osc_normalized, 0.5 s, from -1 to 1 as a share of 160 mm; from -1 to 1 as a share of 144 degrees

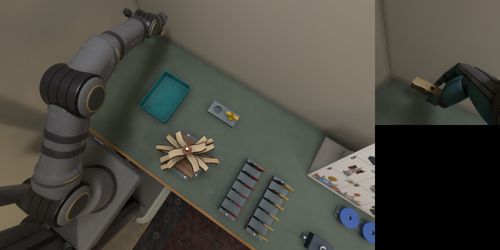R 677 216 131, 5 42 -91, 99 -11 0, 9, tips 13 24 105, 13 54 105, 6 37 54. Base. Camera 295 -207 729, 19 13 -97, 57 -82 0

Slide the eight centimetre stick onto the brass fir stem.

[-0.105, -0.308, 0.261, -0.001, -0.002, 0.029, 1.00, 0.008, 0.040, -0.014, 0.009, -0.047, -0.021, 0.000, 0.000, 0.000, 0.000, 0.000, 0.000]
